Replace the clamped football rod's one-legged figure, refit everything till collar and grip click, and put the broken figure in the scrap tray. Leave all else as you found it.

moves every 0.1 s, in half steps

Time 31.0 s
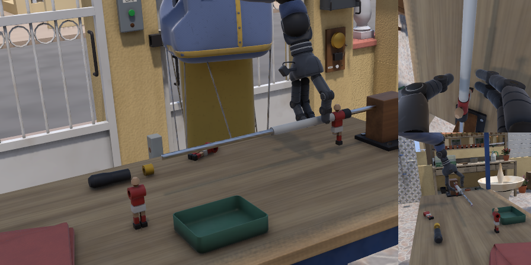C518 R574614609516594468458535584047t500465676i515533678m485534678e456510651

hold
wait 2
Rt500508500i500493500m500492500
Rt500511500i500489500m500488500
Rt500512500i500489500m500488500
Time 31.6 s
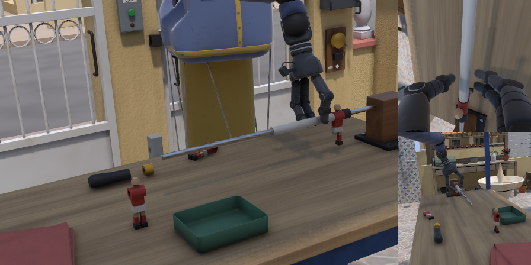C518 R574614609516594468458535584036t500471676i515528678m485528678e456510651

Rt500512500i500489500m500488500
Rt500507500m500493500
Rt500504499i500497499m500497499
Rt500509496i500494497m500493497
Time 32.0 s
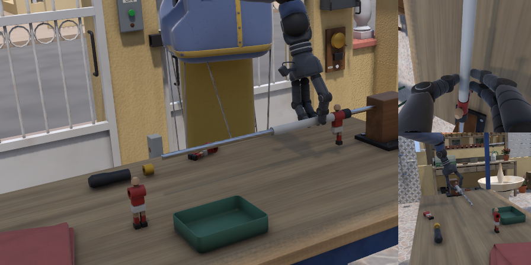C518 R574614609516594468458535583019t500479677i515520678m485520679e456510651

Rt500515493i500489495m500488495
R489498495t500515493e492498500
R467498484t500515494i500487496m500486495
R441498472
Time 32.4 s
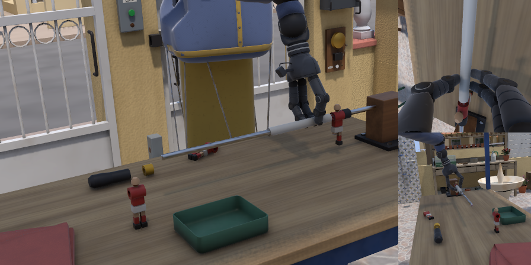C518 R572614608515594468458535583017t500481675i515520677m485520678e453509651

R419498461
R408498456
R406498454
R408498454e421502514
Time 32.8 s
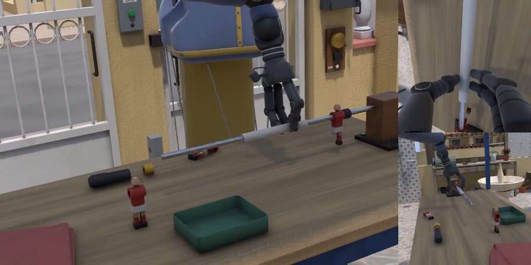C518 R551614597516594468458535583017t500480676i515519677m485519678e436510653

R406498454498500500500e422498517
R408498454
R406498454
R406498454
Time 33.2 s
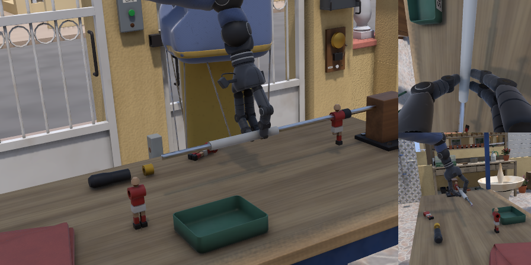C518 R532614588516593468458536583017t500480676i515520677m485519678e420510657

R404498453
R408498454e442502521
R408498454498500500500e444504522
R404498453e446508522
